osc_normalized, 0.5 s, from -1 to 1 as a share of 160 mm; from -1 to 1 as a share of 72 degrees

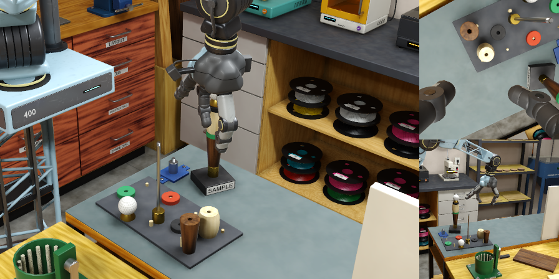R 714 -4 1170, -9 5 -99, -86 49 11, 60, tips 0 -51 176, 30 120 161, 0 32 178, -30 120 161. Base. Camera 1389 -875 1760, -54 69 -49, 77 63 4

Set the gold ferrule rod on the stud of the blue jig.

[0.014, -0.144, -0.072, 0.002, 0.002, 0.019, 0.46, 0.000, 0.057, 0.001, 0.000, 0.000, 0.000, 0.000, 0.000, 0.000, 0.000, 0.000, 0.000, 0.000, 0.000, 0.000]
